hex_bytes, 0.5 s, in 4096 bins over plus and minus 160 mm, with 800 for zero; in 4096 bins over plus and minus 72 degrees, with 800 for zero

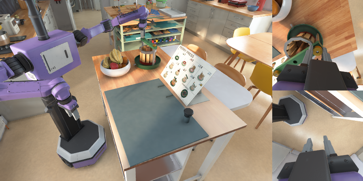R -350 641 566, 4 100 7, 86 0 -51, 38. L 57 530 1460, 0 100 1, 34 -1 94, 30. Base. Camera 1674, -1 64 77, 100 1 0

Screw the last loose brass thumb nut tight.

800800800800800800988802805802805804575845800800800
